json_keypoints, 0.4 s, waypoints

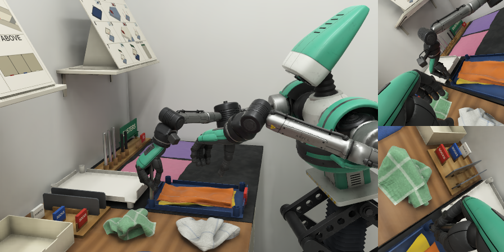R 634 62 77, -21 -10 -97, 96 17 -22, 0, tips 16 45 122, 25 50 126, 5 46 121, -10 43 56, -22 42 51. L 471 255 211, 14 -21 -97, -57 78 -26, 41, tips 15 -19 124, 21 -75 125, 4 -75 125, -13 -75 122, -28 -77 110. Base. Camera 582 1177 556, -5 -97 -25, -100 5 0
{"right": {"points": [658.5, 74.7, 194.0, 624.1, 60.7, 79.5, 643.3, 64.0, 75.0], "thumb": [16.0, 45.4, 121.9], "index": [24.8, 50.1, 125.6], "middle": [4.7, 45.8, 121.3], "ring": [-10.1, 42.7, 55.9], "little": [-22.0, 41.6, 51.0]}, "left": {"points": [453.6, 280.5, 327.4, 453.0, 278.8, 203.5, 488.2, 231.2, 219.1], "thumb": [15.3, -18.6, 124.3], "index": [21.0, -74.6, 125.3], "middle": [4.1, -74.9, 125.4], "ring": [-12.7, -75.5, 121.9], "little": [-27.6, -77.2, 109.6]}, "base": [0.0, 0.0, 0.000]}

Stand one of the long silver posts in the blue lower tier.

{"right": {"points": [658.9, 75.0, 197.0, 625.5, 60.9, 82.1, 644.7, 64.2, 77.9], "thumb": [17.0, 58.1, 115.7], "index": [20.3, 39.7, 120.5], "middle": [5.8, 42.8, 120.3], "ring": [-10.1, 42.6, 56.0], "little": [-21.6, 41.5, 51.0]}, "left": {"points": [453.8, 280.5, 326.2, 453.0, 278.8, 202.4, 488.3, 231.1, 218.0], "thumb": [15.0, -18.8, 124.3], "index": [20.9, -74.1, 125.3], "ring": [-12.6, -74.9, 121.8], "little": [-27.6, -77.0, 109.6]}, "base": [0.0, -0.1, 0.000]}
